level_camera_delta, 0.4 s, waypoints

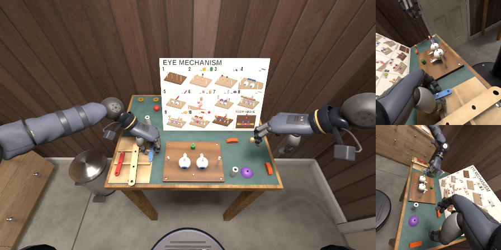R 249 439 262, 0 100 0, -87 0 50, 51, tips 15 14 124, 23 79 125, 7 80 125, -10 40 66, -21 40 59. L -146 590 324, -1 98 -22, -100 -1 0, 11, tips 16 -29 125, 15 -65 126, 6 -44 74, -10 -40 66, -21 -39 60. Base. Head 0 52. Camera 1472, 0 79 61, 100 0 0

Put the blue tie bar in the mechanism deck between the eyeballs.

R500500500500500500501t501500500i500500500m500500500r500500500l499500500 L500502501501500499495t499495500i500505500m500500500r500500500l500500500 B500500500 E500500
